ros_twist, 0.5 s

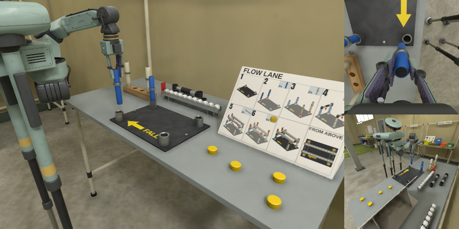R 498 -23 226, 1 1 -100, -100 2 -1, 26. Base. Camera -47 -928 485, 64 64 -42, 70 -71 -2

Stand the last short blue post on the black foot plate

twist: {linear: {x: -0.033, y: -0.027, z: -0.017}, angular: {x: 0.00, y: 0.00, z: 0.00}}
gripper: {position: 0.001}
cmd_vel: {linear: {x: 0.000, y: 0.000}, angular: {z: 0.000}}
